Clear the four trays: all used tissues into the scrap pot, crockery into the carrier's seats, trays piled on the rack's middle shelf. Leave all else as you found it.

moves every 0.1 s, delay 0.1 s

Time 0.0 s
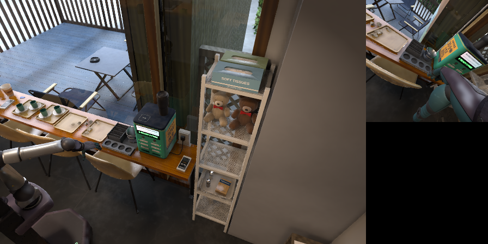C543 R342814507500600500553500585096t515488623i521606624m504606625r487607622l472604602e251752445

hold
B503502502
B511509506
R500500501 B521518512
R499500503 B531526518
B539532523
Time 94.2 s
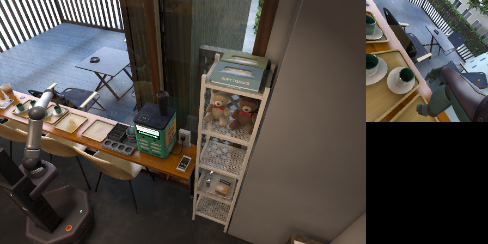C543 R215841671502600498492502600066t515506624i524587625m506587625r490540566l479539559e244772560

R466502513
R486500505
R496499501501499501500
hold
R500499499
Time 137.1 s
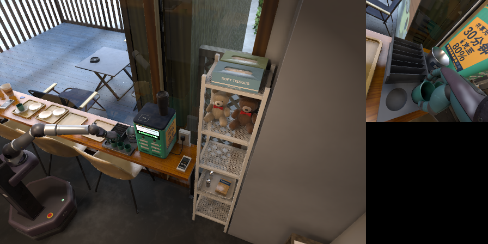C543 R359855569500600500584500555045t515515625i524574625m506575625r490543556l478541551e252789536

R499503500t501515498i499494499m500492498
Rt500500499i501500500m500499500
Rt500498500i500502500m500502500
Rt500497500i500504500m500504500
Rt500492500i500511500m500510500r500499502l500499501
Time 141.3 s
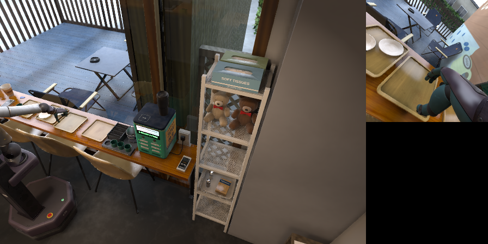C543 R233841628500600500531500595067t514506624i524587625m506588625r490540566l478539560e183752534

R418499536500487500500
R418499536501488500500
R418499537501488500500
R417499536501487501500
R417499537501487501500e527504528
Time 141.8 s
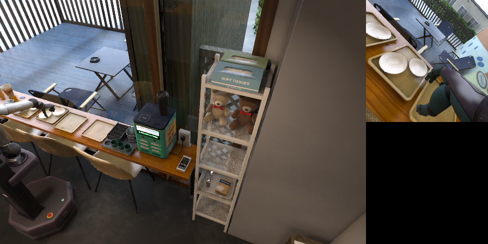C543 R201841643501600500515500599067t514506624i524587625m506588625r490540566l478539560e186752537

R418499537500487501500
R418499537500488501500
R418499536501488500500
R418499536501488500500
R418499536501488500500
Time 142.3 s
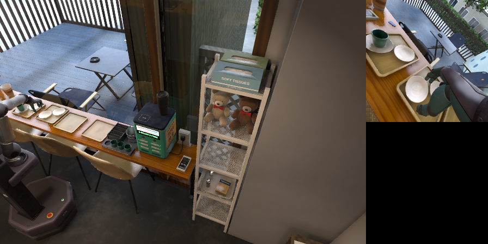C543 R168841658500600499497501600067t514506624i524587625m506588625r490540566l478539560e194756554

R418500536501488500500
R418500536501487500500
R418500536501487501500
R419499536500487501500e477531560
R419499535500488501500e472536559
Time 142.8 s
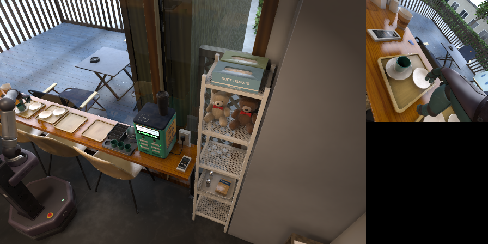C543 R136841674500600500479500598067t514506624i524587625m506588625r490540566l478539560e189765578

R431499529501490500500
R455500518501493500500
R478499509
hold
R498499500
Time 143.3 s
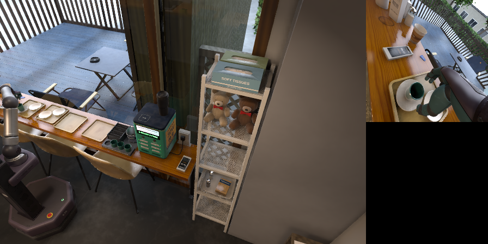C543 R115841683500600500469500595067t514506624i524587625m506588625r490540566l478539560e182773591

hold
hold
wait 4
R502499498
hold
hold
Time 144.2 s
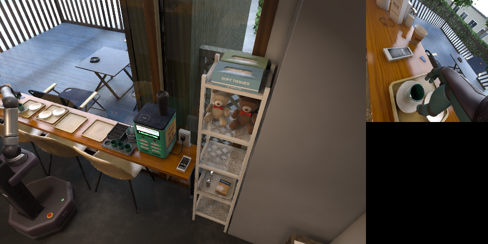C543 R115841683500600500468500595067t514506624i524587625m506588625r490540566l478539560e182773590

hold
R501499499
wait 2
R499506500
R497513500
R496523501
R495529500
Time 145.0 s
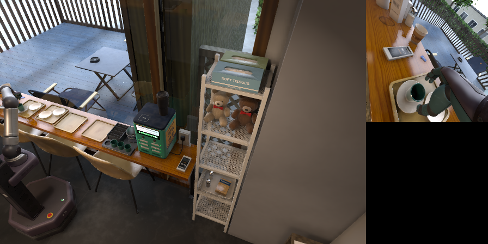C543 R114845684500600500469500595067t514506624i524587625m506588625r490540566l478539560e181774592

R496531500
R498530500
R500521499
hold
hold
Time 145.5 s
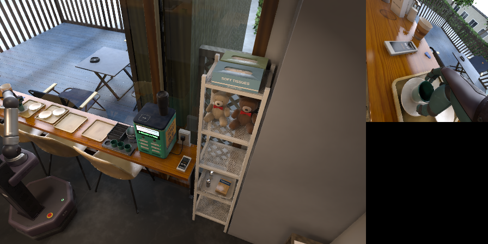C543 R113855684500600500469500595067t514506624i524587625m506588625r490540566l478539560e179776594

Rt501506500i500493500m500494500
Rt501512500i500487500m500488500
Rt500512500i500488500m500488500
Rt500509500i500495500m500495500
Rt500499500i499500500
